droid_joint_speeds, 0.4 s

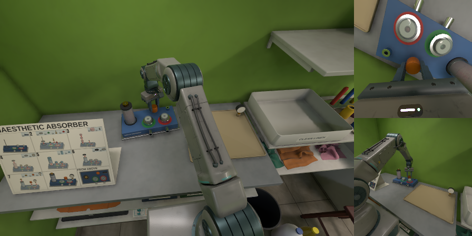R joints -11 54 8 67 -7 59 -16, 688 169 86, 0 1 -100, -57 82 0, 37. Torso joints 592. Base. Camera 2 139 723, 67 -10 -73, -15 -99 0

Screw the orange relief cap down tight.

[-0.22, 0.00, -0.42, 0.00, 0.40, -0.01, 1.71, 0.75, 0.000, 0.000, 0.000, 0.002]
